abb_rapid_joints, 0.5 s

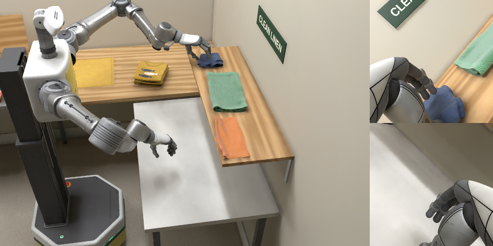R joints 85 78 -128 135 0 -44 110, 510 -252 892, 5 2 -100, 96 26 5, 44, tips 14 20 134, 24 81 136, 7 81 135, -11 81 132. L joints 90 64 -91 112 24 -48 80, 763 152 1151, 50 0 -87, -81 34 -47, 44, tips 14 -20 134, 25 -81 135, 6 -81 135, -11 -81 131. Torso joints 729. Base. Camera 411 -1580 2194, 11 76 -64, 99 -15 0
T_ROB_R: MoveAbsJ [84.5,77.7,-128.3,134.5,-0.4,-44.3,109.7], vmax, fine, tool0;
T_ROB_R: g_MoveTo 44.2;
T_ROB_R: Set_thumb [13.6,20.4,134.2];
T_ROB_R: Set_index [24.4,80.8,135.7];
T_ROB_R: Set_middle [6.5,80.7,134.9];
T_ROB_R: Set_ring [-11.2,81.3,131.6];
T_ROB_L: MoveAbsJ [89.7,64.3,-91.1,111.5,24.5,-47.6,80.1], vmax, fine, tool0;
T_ROB_L: g_MoveTo 44.5;
T_ROB_L: Set_thumb [13.6,-20.3,133.9];
T_ROB_L: Set_index [24.7,-81.0,135.1];
T_ROB_L: Set_middle [6.4,-80.9,135.4];
T_ROB_L: Set_ring [-11.3,-80.9,131.5];
Set_torso [729.5];
Set_base [0.0,0.0,0.0];

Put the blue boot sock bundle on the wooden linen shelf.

T_ROB_R: MoveAbsJ [84.5,77.8,-128.3,134.6,-0.5,-44.4,109.7], vmax, fine, tool0;
T_ROB_R: g_MoveTo 44.5;
T_ROB_R: Set_thumb [13.4,19.8,133.8];
T_ROB_R: Set_index [24.8,81.1,135.5];
T_ROB_R: Set_ring [-11.2,81.3,131.7];
T_ROB_L: MoveAbsJ [94.1,66.9,-91.0,116.1,32.7,-50.2,78.0], vmax, fine, tool0;
T_ROB_L: g_MoveTo 44.7;
T_ROB_L: Set_thumb [14.1,-20.5,134.0];
T_ROB_L: Set_index [24.6,-81.4,135.2];
T_ROB_L: Set_middle [6.3,-81.4,135.2];
T_ROB_L: Set_ring [-11.3,-81.2,131.4];
Set_base [0.0,-0.1,0.0];
